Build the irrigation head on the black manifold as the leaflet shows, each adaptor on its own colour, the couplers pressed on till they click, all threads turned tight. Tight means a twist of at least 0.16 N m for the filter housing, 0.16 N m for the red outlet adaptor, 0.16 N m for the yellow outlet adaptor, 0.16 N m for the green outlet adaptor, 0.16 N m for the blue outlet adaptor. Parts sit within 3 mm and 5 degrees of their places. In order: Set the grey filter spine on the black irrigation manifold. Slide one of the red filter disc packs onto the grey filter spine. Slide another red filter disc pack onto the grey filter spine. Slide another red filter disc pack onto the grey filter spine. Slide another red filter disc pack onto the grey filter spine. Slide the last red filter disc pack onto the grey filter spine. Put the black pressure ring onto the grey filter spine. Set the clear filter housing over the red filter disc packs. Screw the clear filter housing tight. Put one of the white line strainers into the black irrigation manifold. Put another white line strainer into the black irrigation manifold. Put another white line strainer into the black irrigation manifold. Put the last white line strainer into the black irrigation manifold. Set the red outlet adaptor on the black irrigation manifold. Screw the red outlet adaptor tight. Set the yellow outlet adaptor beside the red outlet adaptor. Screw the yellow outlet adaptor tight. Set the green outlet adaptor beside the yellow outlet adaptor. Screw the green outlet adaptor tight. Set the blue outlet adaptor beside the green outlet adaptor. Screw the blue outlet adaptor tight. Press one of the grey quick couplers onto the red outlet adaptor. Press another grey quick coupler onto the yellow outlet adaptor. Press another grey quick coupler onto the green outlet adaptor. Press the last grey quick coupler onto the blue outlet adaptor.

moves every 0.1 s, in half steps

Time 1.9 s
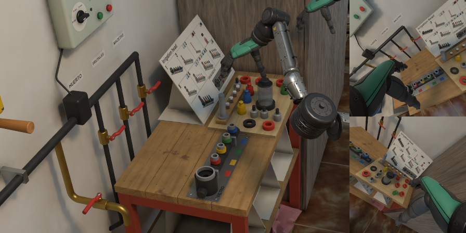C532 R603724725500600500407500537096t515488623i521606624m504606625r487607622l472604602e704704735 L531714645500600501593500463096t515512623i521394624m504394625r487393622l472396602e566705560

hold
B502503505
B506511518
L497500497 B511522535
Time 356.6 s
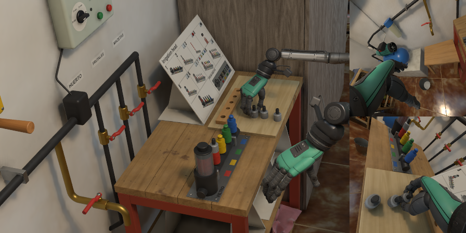C532 R545793706500600500415500447023t515527625i524565626m506565626r490540566l479539560e642739694 L544720512500600500599500515096t515512623i521394624m504394625r487393622l472396602e630690459

Rt502515495i499495498m500494497r500500498l500500498
Rt503528489i498489496m499489494r500500497
Rt503532487i498485495m499485493l501500497
R500496500t503529488i498484494r500500497
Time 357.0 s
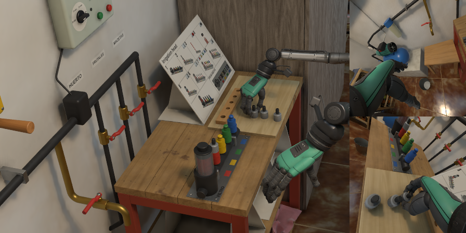C532 R545793706500600500415500447020t516531623i524566625m506565625r490540564l478539558e642739694 L544720512500600500599500515096t515512623i521394624m504394625r487393622l472396602e630690459

R500484500t502522492i498486495m500488495r500500497l501501497
R500466500t501520493i498487496m500490496
R501442498r500500497l500500498
R499424491i498488497l500500498
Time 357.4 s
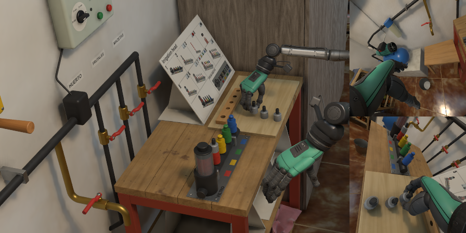C532 R545787706500600500415500447019t515530624i524566625m506564624r490540560l479540555e642738696 L544720512500600500599500515096t515512623i521394624m504394625r487393622l472396602e630690459

R488406473500508500500r500501497l500500498
R474402448500514500500l500501498
R455420423498520499500t502524491i498486495m499488495l500501498
R443450402498524499500t502527490i498484495m499487495r499501499
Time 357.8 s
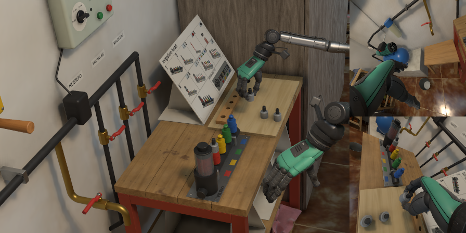C532 R541770699500600501412500453019t515530624i524566625m506564624r491541558l479540553e640735698 L544720512500600500599500515096t515512623i521394624m504394625r487393622l472396602e630690459

R437472389498526499500t502525490i498485495m500488495r499501499l500501499e450518478
R436482387497526501500t502527490i498485495m500488495l500501499e441524469
R436486387497524501500t502530488i498483494m500486494r500501499e432524459
R436488387499524502500e426524451
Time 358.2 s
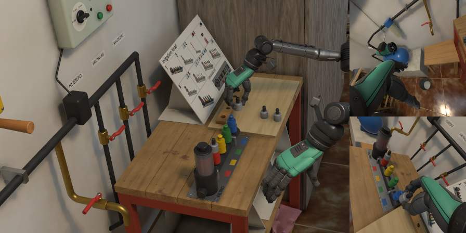C532 R527764674501600500404501473019t515530624i524565625m506564625r490542556l478542551e628739692 L544720512500600500599500515096t515512623i521394624m504394625r487393622l472396602e630690459

R436488387500526500500r500501499
R439492390500526500500
R446496405499522502500
R457506423499516502500
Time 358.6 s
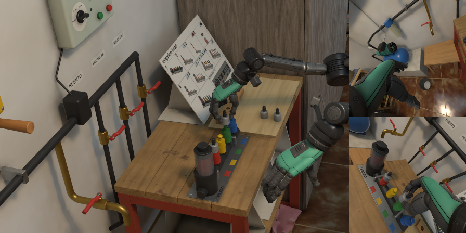C532 R514763652501600500401501490019t515531624i525565625m506564625r490543556l478542551e613742680 L544721512500600500599500515096t515512623i521394624m504394625r487393622l472396602e630690459

R474516453499510502500
R487522476
R496516494t503527489i497485495m499487495
R500506500500500500500t502521493i497488497m500491497r500501500
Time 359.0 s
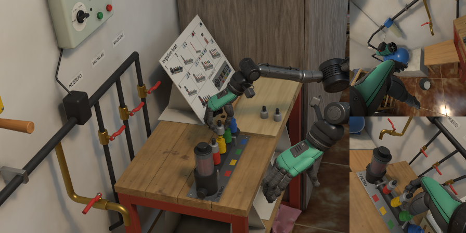C532 R510766645500600500400500494019t515530624i525565625m506564625r490543556l478542551e609743675 L544720512500600500599500515096t515512623i521394624m504394625r487393622l472396602e630690459

Ri497488496
Rm500490496
R500500500
R499506502
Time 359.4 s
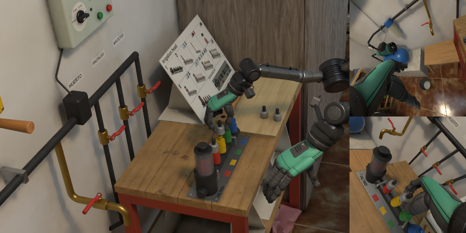C532 R510766646500600500400500495019t515530624i523565625m506564625r490543556l478542551e609743675 L544720512500600500599500515096t515512623i521394624m504394625r487393622l472396602e630690459

R499512504
R499516502
R500516500
R500520500
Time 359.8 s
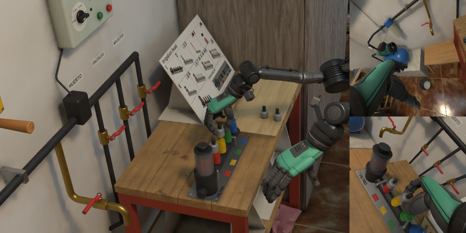C532 R510769646500600500400500495019t515530624i523565625m506564625r490543556l478542551e610744675 L544720512500600500599500515096t515512623i521394624m504394625r487393622l472396602e630690459

R500520500
R500520500t502523492
R500516500t502522492m500491496
R500516500
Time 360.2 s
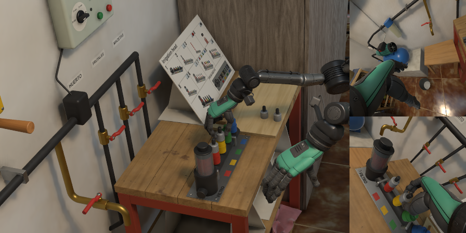C532 R510774646500600500400500494019t515530624i523565625m506564625r490543556l478542551e611745674 L544720512500600500599500515096t515512623i521394624m504394625r487393622l472396602e630690459

R500518500
R502522501t502523492m499490496
R502526501t502527490i499486496m499489496
R502528501t503530488i498485495m499488495
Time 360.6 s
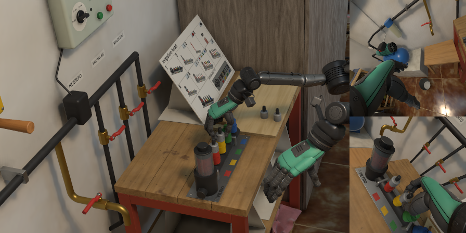C532 R510774646499600500400499494019t514530624i523565625m506563624r490543556l478542551e611745674 L544720512500600500599500515096t515512623i521394624m504394625r487393622l472396602e630690459

R502524501t503531488i498484495m500487495
R502514501t504531487i498485495m500486494
R502504501
R502496501
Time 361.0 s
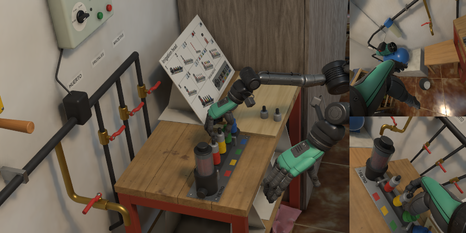C532 R510774646499600500400499495019t514530623i524565625m506563624r490543556l478542551e611745674 L544721512500600500599500515096t515512623i521394624m504394625r487393622l472396602e630690459

R502490501
R502488501
Rt503527489i497486495m499487494
Rt504530487i497484494m499485493
hold
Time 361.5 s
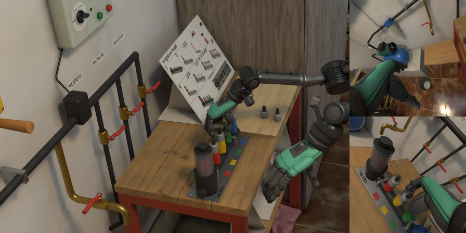C532 R510774646500600500400500494019t515531624i524565625m506564625r490543556l478542551e611745674 L543720512500600500599500515096t515512623i521394624m504394625r487393622l472396602e630690459

hold
R500494500t502516495i499492498m500492497
R500496500t499500500i499500500m500499500
R503496499t500499500i500501500m500501500
R503494499t500499500i500502500m500502500
R502484501t500499500i500502500m500502500
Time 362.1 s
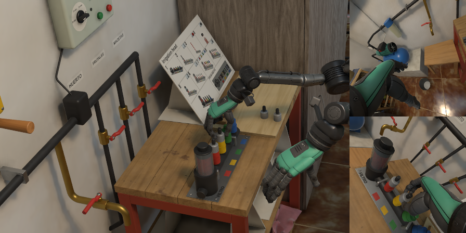C532 R510773646500600500400500494024t515528624i524568625m506566625r490543556l478542551e611745674 L544720512500600500599500515096t515512623i521394624m504394625r487393622l472396602e630690459

R504468501t500498500i500502500m500502500
R511450510t500492500i500506500m500507500r500498503l500499503
R522442527500502500500t500493500m500506500r500499503
R546456556500504500500i500503500r500498506l501498506
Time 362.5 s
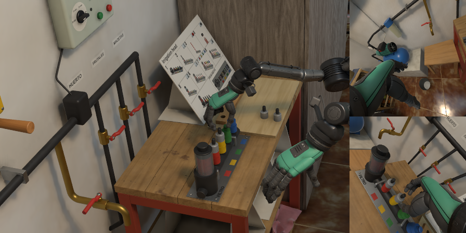C532 R512764648499600500400499495035t515522624i524573625m506572626r490542558l478541553e611743677 L544721512500600500599500515096t515512623i521394624m504394625r487393622l472396602e630690459

R567478583498506499500i500499500r500499503l500499503
R578498597499506497500l500500503
R580510600501506498500i500499500r500500502l500500502
R580518600501506498500
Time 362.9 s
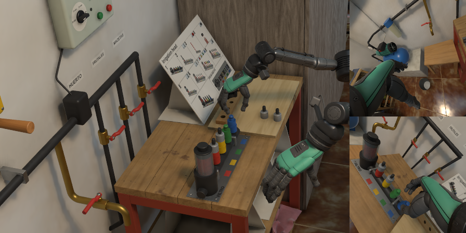C532 R526762667499600500400499499037t514520624i524572625m506573625r490541562l478540557e627742688 L544720512500600500599500515096t515512623i521394624m504394625r487393622l472396602e630690459

R578520599501506498500r500500502
R577520601501506498500r500500502l501500501e596490521
R577522601500508500500r500500502
R576528598500508500500
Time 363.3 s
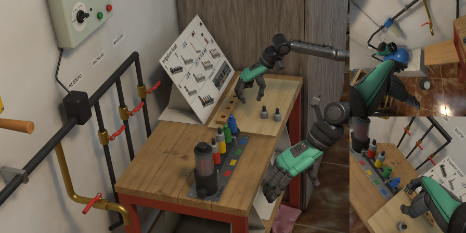C532 R542765687499600500400499504037t514520624i524572625m506573625r490541564l479540559e647740693 L544720512500600500599500515096t515512623i521394624m504394625r487393622l472396602e630690459

R572538591501506498500r500499501l500499501
R556548570501506498500r500499501
R537556547
R517550523
